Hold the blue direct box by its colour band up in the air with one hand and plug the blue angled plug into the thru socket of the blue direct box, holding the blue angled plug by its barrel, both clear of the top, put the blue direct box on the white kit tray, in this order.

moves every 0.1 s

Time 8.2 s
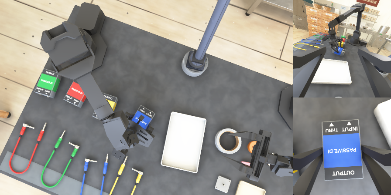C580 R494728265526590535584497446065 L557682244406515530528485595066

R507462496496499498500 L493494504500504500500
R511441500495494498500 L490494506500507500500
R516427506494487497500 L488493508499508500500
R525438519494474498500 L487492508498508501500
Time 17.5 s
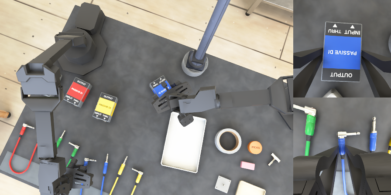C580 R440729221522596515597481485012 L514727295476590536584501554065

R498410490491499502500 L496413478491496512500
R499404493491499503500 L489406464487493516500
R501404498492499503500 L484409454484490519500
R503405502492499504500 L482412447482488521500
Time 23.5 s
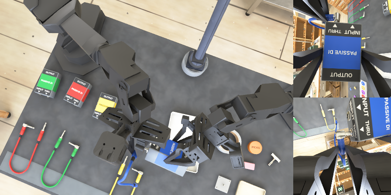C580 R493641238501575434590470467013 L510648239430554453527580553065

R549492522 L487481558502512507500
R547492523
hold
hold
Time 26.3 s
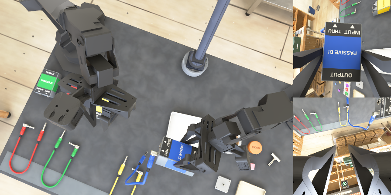C580 R471628254491576436589478461031 L519658236441572464526559576065

R457498517498509499540 L546515498539491493500
R471497512498506499500 L541520513540494494500
R483496507 L534526525539497496500
L524533532532498500500
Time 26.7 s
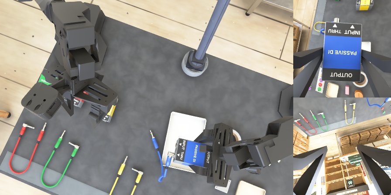C580 R463629257487577437587478456066 L531672238453588496523517596065

L515539534523499503500
L508544533
L505548530505500505500
L506556527502500503500
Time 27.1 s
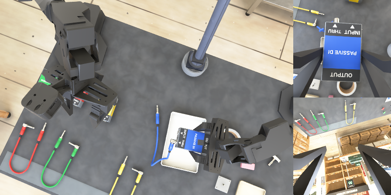C580 R463629257487577437587478456066 L534693247454588509522502598065

L508562525501500502500
L509559520500500501500
L509554515499499501500
L506543510
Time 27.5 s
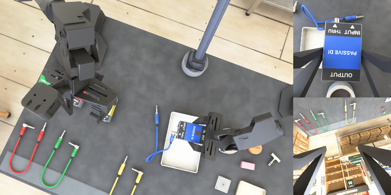C580 R463629257487577437587479456066 L538713254455589509523501597065

L503531505
L500518502
hold
hold
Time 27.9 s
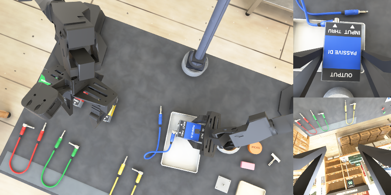C580 R463629257487577437587479456066 L539721255455589509523502597065

hold
hold
L492497499500499502500
L488499498500499503500
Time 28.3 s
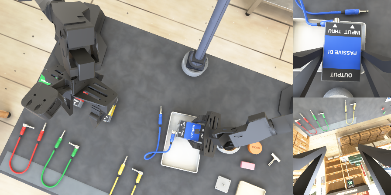C580 R463629257487577437587479456066 L539722255455589509523502597065

L489503499
L491504499500499503500
L493504499
L495503499
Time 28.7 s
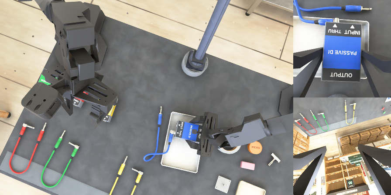C580 R463629257487577437587479456066 L538726255455589509522502597065

L496501500
L497499500
hold
L498497500500499501500
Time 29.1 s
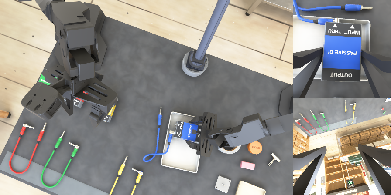C580 R463629257487577437587479456066 L537726255454588509522502598065

hold
hold
hold
L496491499499500502500
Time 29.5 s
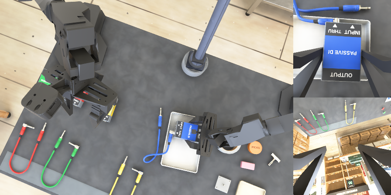C580 R463629257487577437587479456066 L537726255454589509522502597065

hold
hold
hold
hold
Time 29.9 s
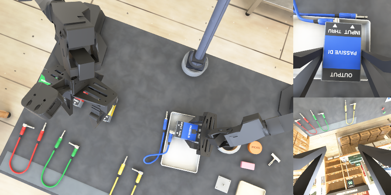C580 R463629257487577437587479456066 L537726255454589509522502597065

hold
hold
hold
L496492499499500502510
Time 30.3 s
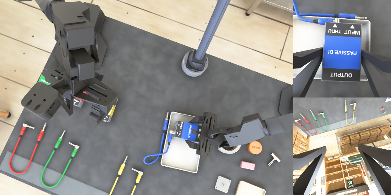C580 R463629257487577437587479456066 L537726255454589509522502597065

hold
L496489499500500502500
L497475497500499503500
L498456495500499504500
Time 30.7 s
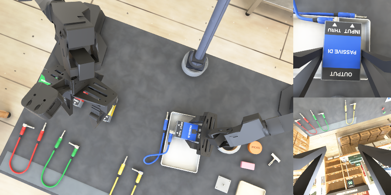C580 R463629257487577437587479456066 L538726255456589509522501597066

L502436492499498505500
L507423490498498506500
L519426485498497505500
L531435480498495503500
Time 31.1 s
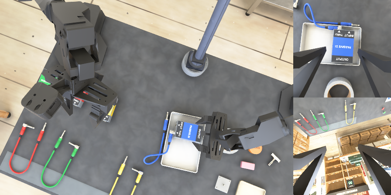C580 R463629257487577437587479456066 L542709252454588508520502598066

L538446476498493502500
L542457476499491501500
L539466479499492502500
L533472483499493502500
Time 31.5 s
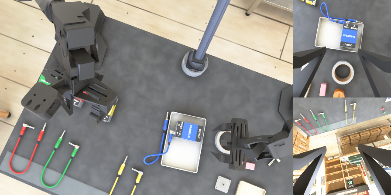C580 R463629257487577437587479456066 L554697245454589504511502599066

L523479489499495502500
hold
hold
hold
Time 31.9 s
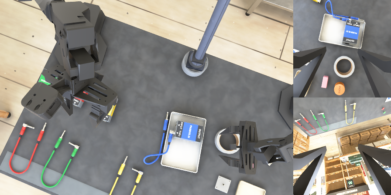C580 R463629257487577437587479456066 L558695243454589502508502600066

hold
hold
hold
hold
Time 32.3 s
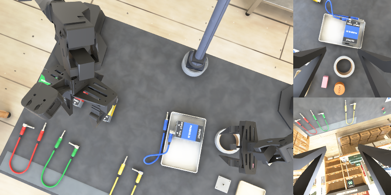C580 R463629257487577437587479456066 L558695243454589502508502600066

hold
hold
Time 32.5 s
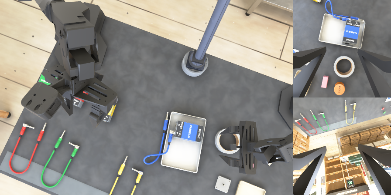C580 R463629257487577437587479456066 L558695243454589502508502600066

hold
hold
hold
hold
hold
hold
hold
hold
hold
hold
hold
L501490499
done
